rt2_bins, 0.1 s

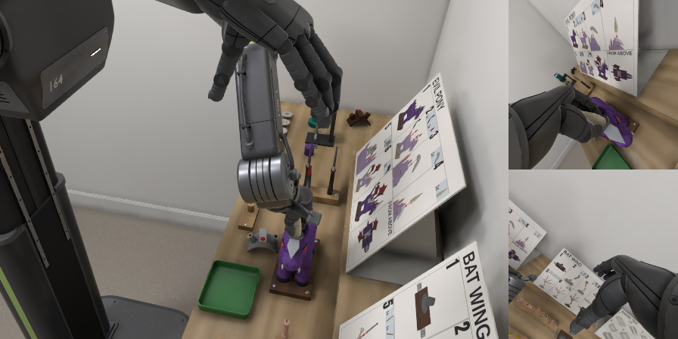R 490 -243 603, 0 0 -100, 100 0 0, 81, tips 13 -10 103, 18 89 104, 3 90 105, -11 90 102, -24 88 86. L 504 -21 226, 0 0 -100, -29 -96 0, 10, tips 11 -28 104, 21 -51 105, 6 -50 105, -8 -34 53, -18 -33 48. Base. Camera 555 -587 796, -17 77 -62, 97 23 2

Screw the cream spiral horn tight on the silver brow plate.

0 128 128 128 128 128 128 0 128 128 128 128 128 128 128 128 128 128 128 128 128 128 128 128 128 128 128 128 108 255 128 128 128 128 128 128 128 128 128 128 128 128 128 128 128 128 128 128
